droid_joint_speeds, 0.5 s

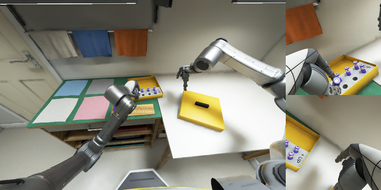R joints 53 70 -36 109 -118 79 -134, 612 -285 177, 0 0 -100, 100 0 0, 74, tips 9 -10 133, 17 112 134, 7 47 80, -11 44 71. L joints 26 8 -34 125 1 -83 43, 595 -8 121, 28 -36 -89, -92 14 -35, 5, tips 16 -35 134, 17 -64 136, 8 -48 68, -11 -47 60. Torso joints 663. Base. Head -4 45. Camera 136 -7 563, 70 -4 -71, -6 -100 0

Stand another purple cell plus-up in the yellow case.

[0.00, 0.00, 0.00, 0.00, 0.00, 0.00, 0.00, 0.29, 0.000, 0.000, 0.000, 0.000, 0.000, 0.000, 0.000, 0.000, 0.000, 0.000, 0.000, 0.000, 0.14, -0.07, -0.06, -0.20, -0.09, -0.07, 0.76, 1.00, 0.000, 0.000, 0.000, 0.000, 0.000, 0.000, 0.000, 0.000, 0.000, 0.000, 0.000, 0.000, 0.000, 0.000, 0.000, 0.000, 0.00, 0.00]
